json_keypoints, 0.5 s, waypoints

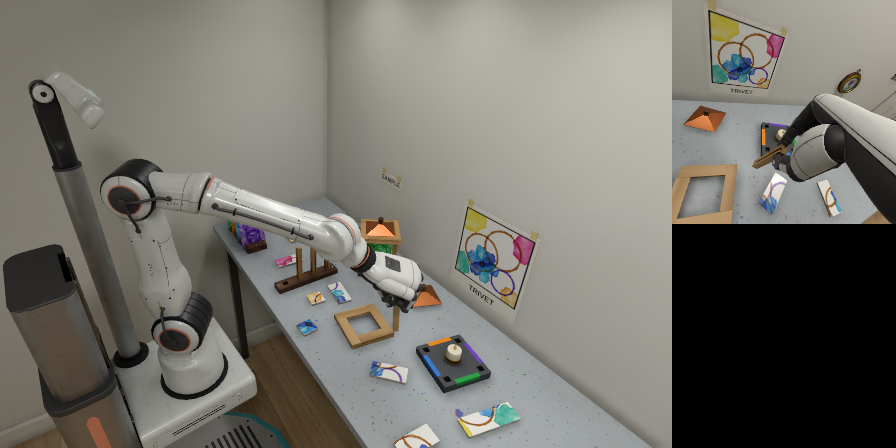R 517 -266 212, 21 12 -97, 75 -65 9, 2, tips 21 50 176, 23 81 178, 9 64 89, -15 60 80, -31 60 72. Base. Camera -94 -800 903, 53 68 -51, 80 -60 2
{"arm": {"points": [491.6, -280.2, 328.1, 509.2, -258.9, 210.9, 525.5, -272.9, 212.8], "thumb": [20.9, 49.7, 176.4], "index": [22.6, 80.8, 178.0], "middle": [9.5, 64.4, 88.9], "ring": [-14.6, 60.4, 79.7], "little": [-31.2, 59.7, 72.4]}, "base": [0.0, 0.0, 0.000]}

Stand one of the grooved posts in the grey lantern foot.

{"arm": {"points": [506.7, -413.9, 305.6, 532.8, -393.3, 189.9, 550.2, -402.3, 193.9], "thumb": [23.1, 68.6, 170.4], "index": [25.7, 62.2, 171.1], "middle": [9.4, 64.3, 88.7], "ring": [-15.0, 60.8, 79.4], "little": [-30.3, 59.1, 72.8]}}
